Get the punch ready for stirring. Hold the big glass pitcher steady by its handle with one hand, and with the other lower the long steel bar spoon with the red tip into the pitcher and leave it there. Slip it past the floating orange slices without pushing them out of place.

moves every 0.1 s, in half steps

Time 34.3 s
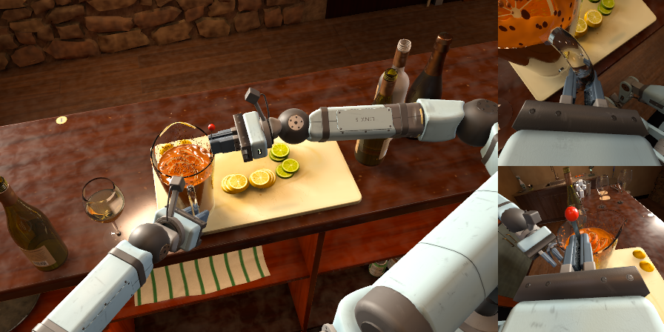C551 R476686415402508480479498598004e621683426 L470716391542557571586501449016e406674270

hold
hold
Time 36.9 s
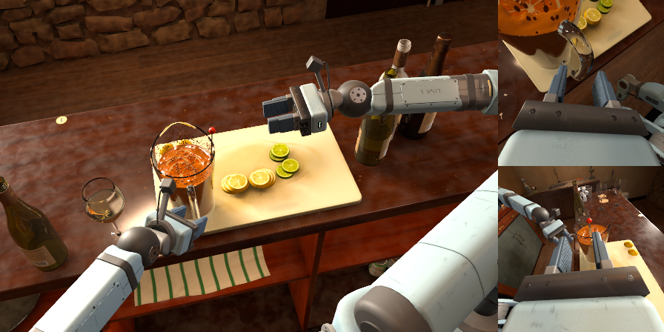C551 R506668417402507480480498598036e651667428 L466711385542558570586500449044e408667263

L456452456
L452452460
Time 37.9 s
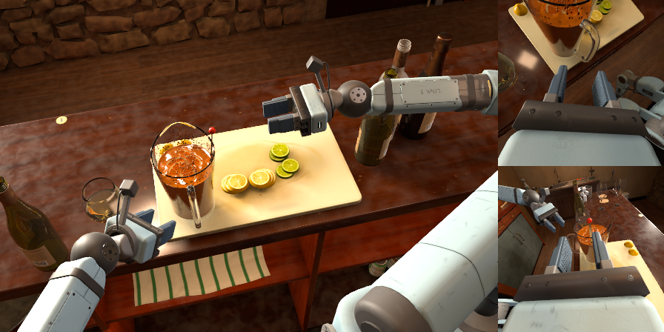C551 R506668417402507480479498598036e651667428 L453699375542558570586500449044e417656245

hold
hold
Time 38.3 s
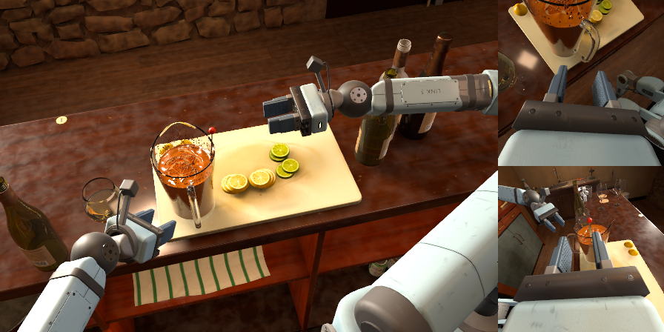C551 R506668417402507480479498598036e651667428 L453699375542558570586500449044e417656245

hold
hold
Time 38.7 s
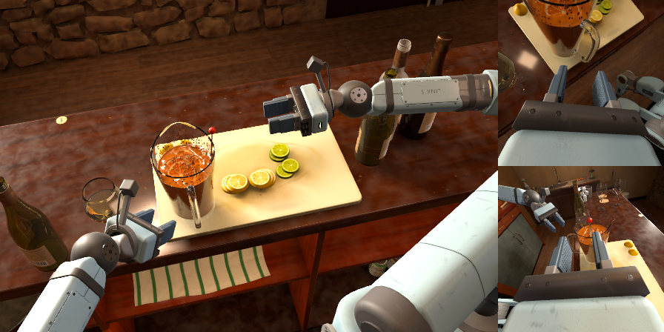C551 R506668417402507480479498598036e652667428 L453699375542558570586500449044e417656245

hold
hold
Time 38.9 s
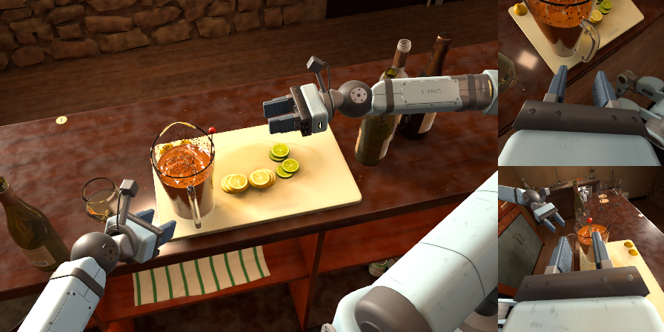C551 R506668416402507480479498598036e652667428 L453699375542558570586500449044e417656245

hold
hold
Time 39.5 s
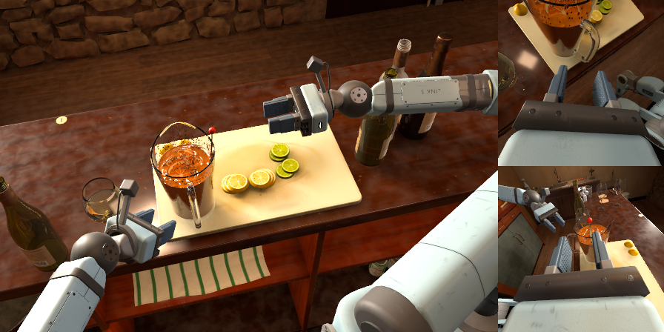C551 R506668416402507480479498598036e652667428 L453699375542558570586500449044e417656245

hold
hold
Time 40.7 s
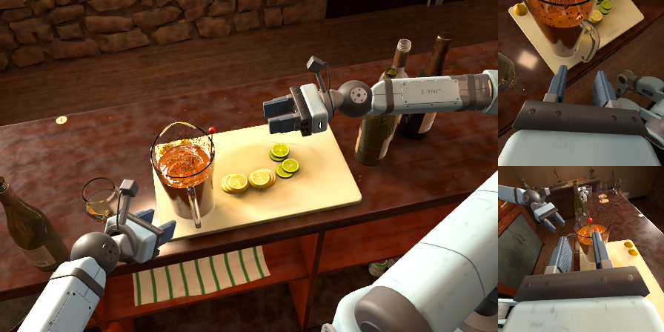C551 R506668416402507480479498598036e652667428 L453699375542558570586500449044e417656245

done
